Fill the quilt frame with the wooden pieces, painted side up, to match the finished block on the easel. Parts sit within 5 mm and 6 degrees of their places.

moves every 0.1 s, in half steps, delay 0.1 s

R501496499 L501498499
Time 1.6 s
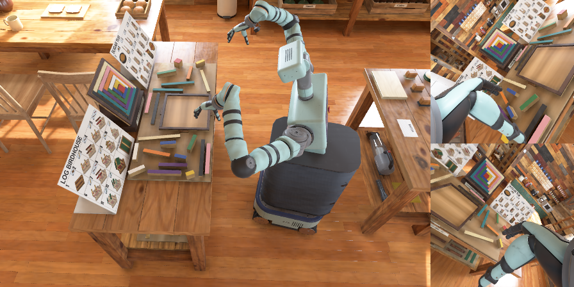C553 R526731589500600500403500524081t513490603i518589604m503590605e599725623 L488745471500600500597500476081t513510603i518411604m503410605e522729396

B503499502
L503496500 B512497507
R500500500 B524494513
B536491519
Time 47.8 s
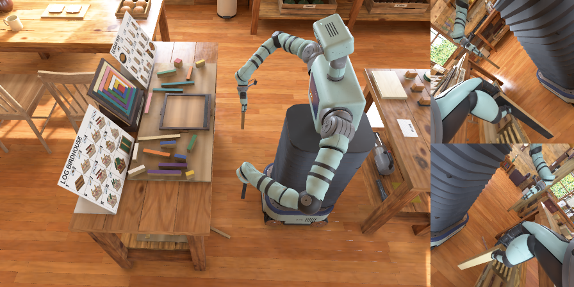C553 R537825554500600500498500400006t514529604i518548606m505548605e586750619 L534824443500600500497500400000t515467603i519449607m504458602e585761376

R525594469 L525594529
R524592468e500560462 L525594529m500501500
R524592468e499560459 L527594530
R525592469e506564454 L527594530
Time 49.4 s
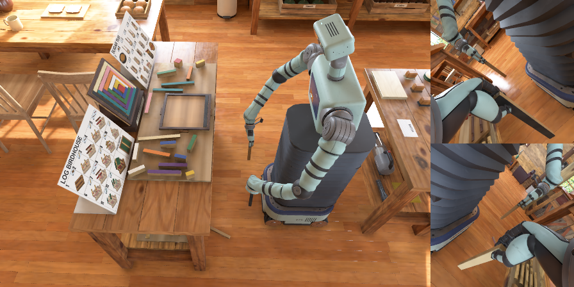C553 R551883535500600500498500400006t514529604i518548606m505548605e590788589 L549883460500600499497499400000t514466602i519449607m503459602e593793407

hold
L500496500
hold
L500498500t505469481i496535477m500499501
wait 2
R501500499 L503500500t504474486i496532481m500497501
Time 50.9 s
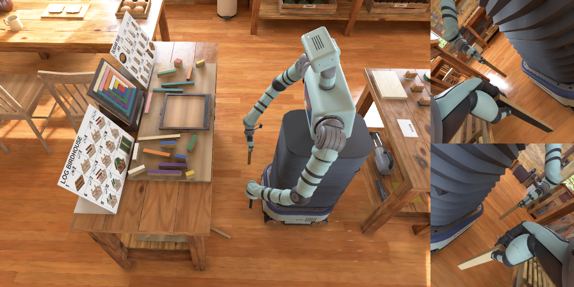C553 R552898535501600501497501400006t514529604i518548606m505548605e593803589 L550898460501600500497500400003t512469603i518451606m504455605e593807406

R503538500e498546511 L501536501e497546489
R503538500e495546512 L500538500e495546490
R500536500e495546512 L501536499e495546487
R500536500t505538476e495546512 L500536500e494546486
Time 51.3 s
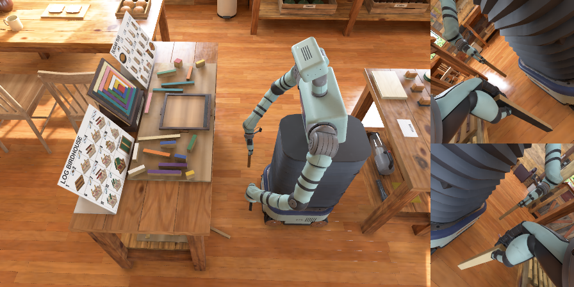C553 R552907535501600501497501400006t514529604i518548606m505548605e592814591 L550907460501600500497500400003t512469604i518451606m504455605e593817404

R503534500499500499500e494546513 L500536500e494546486
R501536501e492546515 L503536500e494546486
R500538500e492548512 L503538500e491546486
R500536500e491546513 L500536500e489546485
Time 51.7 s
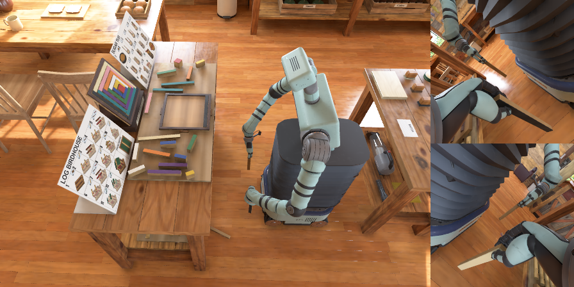C553 R552916535502600500497500400006t514529604i518548606m505549605e591824595 L550916460501600500497500400003t512469604i518451606m504455605e592828401

R500534500e491546516 L500534500e489546485
R501536499e489546515 L500536500e489546485
R500534500e489546515 L500536500e489546485
R499532499e489546515 L500532500e488544484
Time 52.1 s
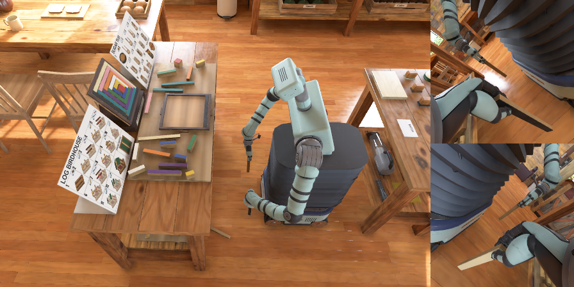C553 R552925535502600500497500400006t514529604i518548606m505549605e589834598 L550925460501600500497500400003t512469604i518451606m504455605e590838397

R500534500500500503500e488544516 L499532501e485544484
R497530500e485542519 L497530500e483542480
R497520500e485538522 L497520500t508476489m500501499e483538477
R497508500e487522515 L497508500500500503500e485522481
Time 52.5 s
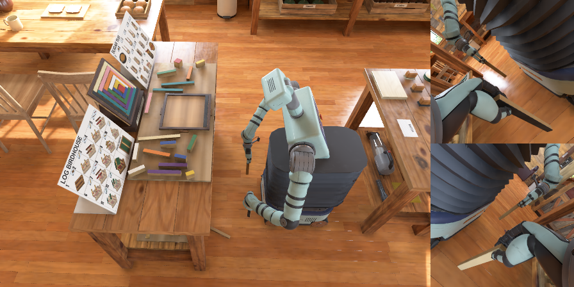C553 R551932535501600500497500400006t514529604i518548606m505549605e587844602 L549932460501600500497500400003t512469604i518451606m504455605e587847393

R497498500499500501500e489506506 L497498500t508475488i498528484e487504491
Lt507476488
Li498527485
hold
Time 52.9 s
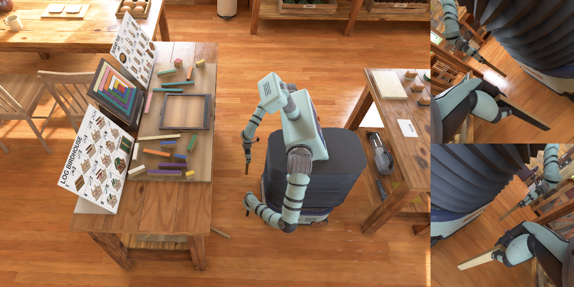C553 R551932535500600500497500400006t514529604i518548606m505549605e585846605 L549932460500600500497500400003t513469604i518451606m503455605e585849389

R501500499
B500501500
B502506500
B506515500
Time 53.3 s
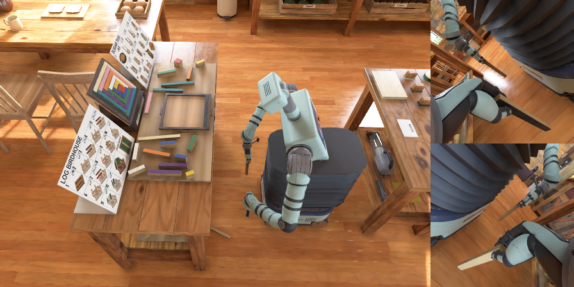C553 R551933534500600500497500400006t514529604i518548606m505549605e585846605 L549932460500600500497500400003t513469604i518451606m503455605e585850390

B511524500
B514532500
B517539500
B520546500
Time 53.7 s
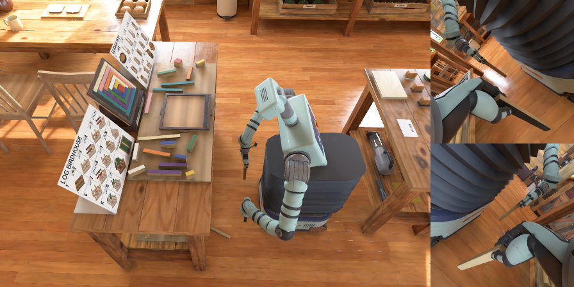C553 R545933523500600500497500400006t514529604i518548606m505549605e581847595 L543933448500600500497500400003t513469604i518451606m503455605e580850380

B522552500
B524557500
B526560500
B527561500
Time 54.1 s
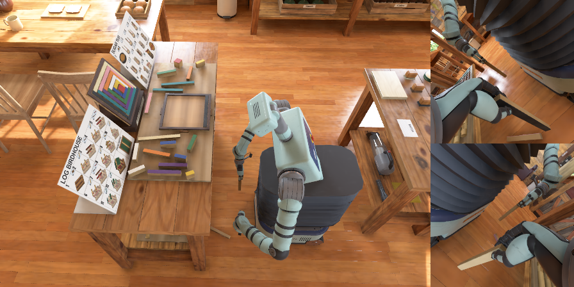C553 R535933499500600500497500400006t514529604i518548606m505549605e571847572 L532933425500600500497500400003t513469604i518451606m503455605e570850357

B526561500
B525561500
R503496500501500501500 B525558500
Lt507476489m500499500 B523554500
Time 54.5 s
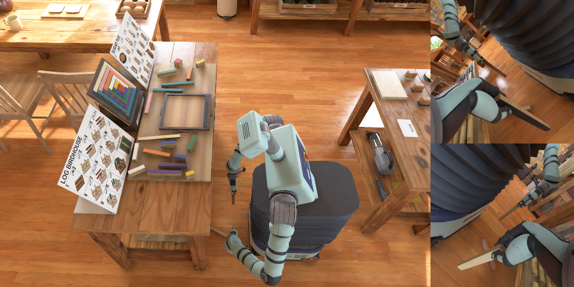C553 R522933472500600500497500400006t514529604i518548606m505549605e559847546 L520933398500600500497500400003t513469604i518451606m503455605e558850331

B521549500
B518542500
B515535500
B512527500
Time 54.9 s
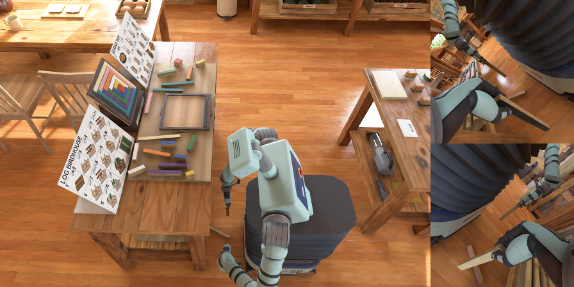C553 R513933452500600501497501400006t514529604i518548606m505549605e549847524 L511933377500600500497500400004t513469604i518451606m503455605e548850309

B508518500
B504509500
hold
hold
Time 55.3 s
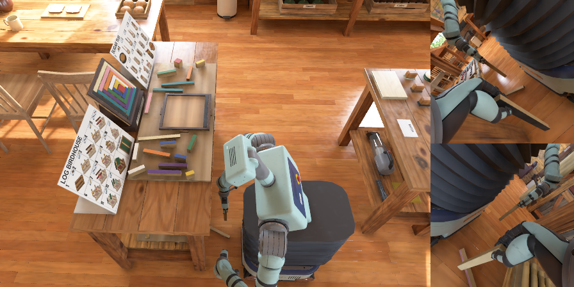C553 R510933445500600501497501400006t514529604i518548606m505549605e545847515 L508933371500600500497500400004t513469604i518451606m503454605e544850300

R500498500
hold
hold
hold
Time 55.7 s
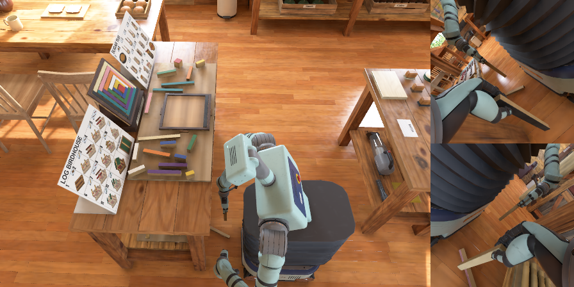C553 R510933445500600501497501400006t514529604i518548606m505549605e545847515 L508933371500600500497500400004t513469604i518451606m503454605e544850300

R491506492500506500500
R479516484501512501500
R466526478501520501500
R456534471501526501500
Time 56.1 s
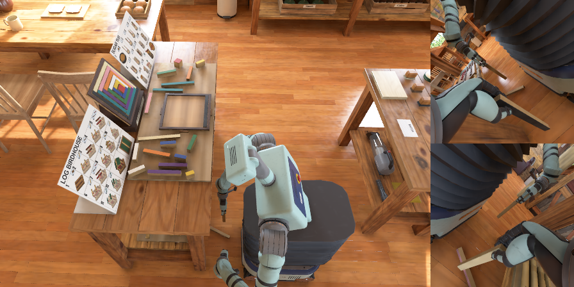C553 R507936443500600501491501400006t514529604i518548606m505549605e544849513 L508933371500600500497500400004t513469604i518451606m503454605e544850300

R452538467503528503500
R450540466504530504500
R452540467502530504500
R456540468502526504500
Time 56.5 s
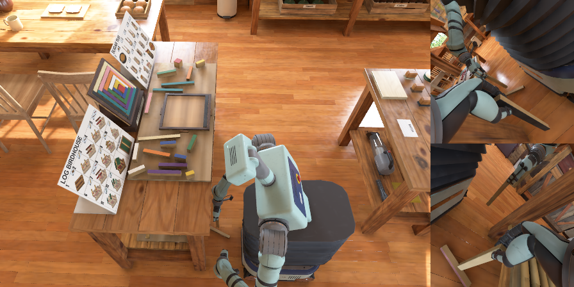C553 R496945436499600503469502405006t514529604i518548606m505549605e543856501 L508933371500600500497500400004t513469604i518451606m503454605e544850300

R466540478503520503500
R481540485503514503500
R491540492
R499540499
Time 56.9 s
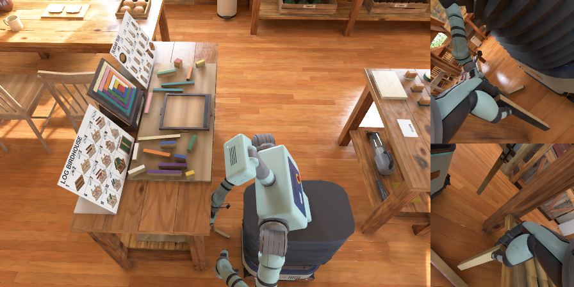C553 R489955432499600504457503410006t514529604i518548606m505549605e539861488 L508933371500600500497500400004t513469604i518451606m503454605e544850300

R499532501500500500500
R500520503
R500508503
hold
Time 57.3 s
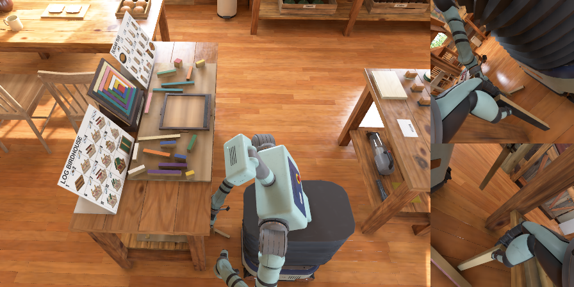C553 R489962432499600504457503410006t514529604i518548606m505549605e533861482 L508933371500600500497500400004t513469604i518451606m503454605e544850300

hold
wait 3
R501494499
hold
hold
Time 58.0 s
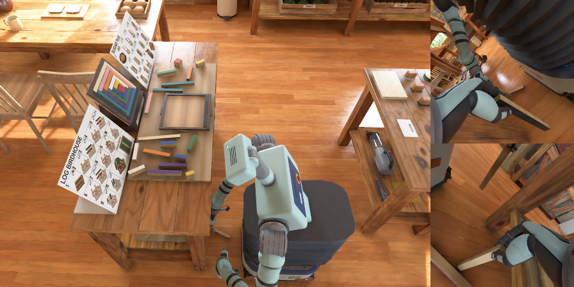C553 R489962432499600504457503410006t514529604i518548606m505549605e533861482 L508933371500600500497500400004t513469604i518451606m503454605e544850300

hold
R503496508501498501500
R505498515
R506498517499504501500
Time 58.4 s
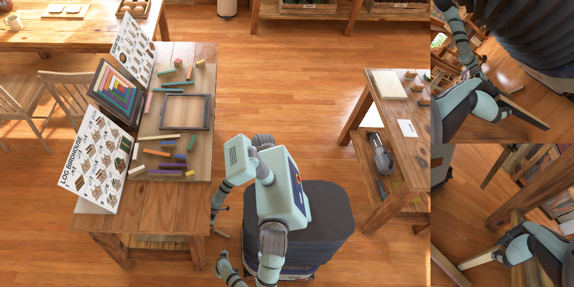C553 R489962433498600505458503409006t514529604i518548606m505549605e533861482 L508933371500600500497500400004t513469604i518451606m503454605e544850300

R505496518499510501500
R508494521500514500500
R511496524500518500500
R511496524500520500500
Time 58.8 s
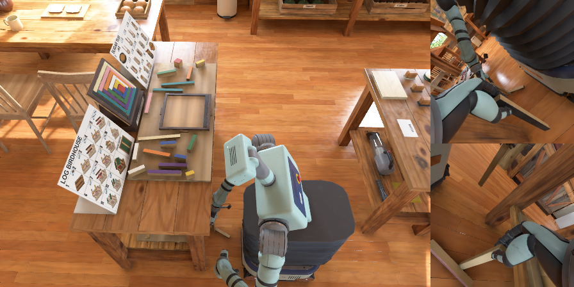C553 R491962438498600504450503413006t514529604i518548606m505549605e536861485 L508933371500600500497500400004t513469604i518451606m503454605e544850300

R512496525500522500500
R515496525500522500500
R517496523500522500500
R517496523501522501500
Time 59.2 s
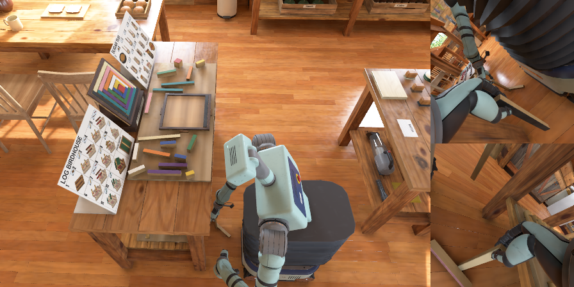C553 R494962443500600504436503423006t514529604i518548606m505549605e545862487 L508933371500600500497500400004t513469604i518451606m503454605e544850300

R518498525501522501500
R521498522500522500500
R522496520500522500500
R522498520501522501500
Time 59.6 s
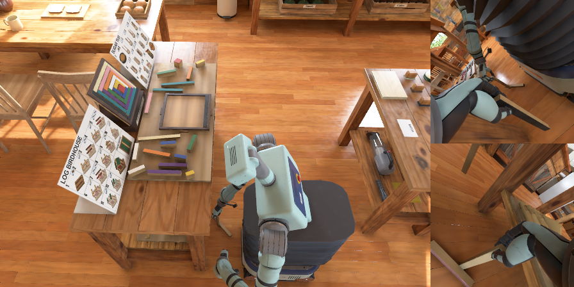C553 R498962448500600504424503435006t514529604i518548606m505549605e556863485 L508933371500600500497500400004t513469604i518451606m503454605e544850300

R522498517501522501500
R523498516501520501500
R525498517501520501500
R526498516500522500500
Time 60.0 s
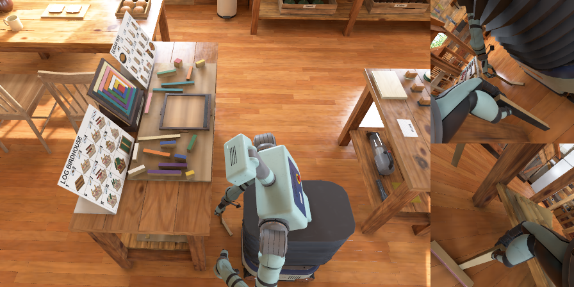C553 R503962452501600504415503448006t514529604i518548606m505549605e567864480 L508933371500600500497500400004t513469604i518451606m503454605e544850300

R526496513500522500500
R527498511501522501500
R526498510501522501500
R520496508500516500500
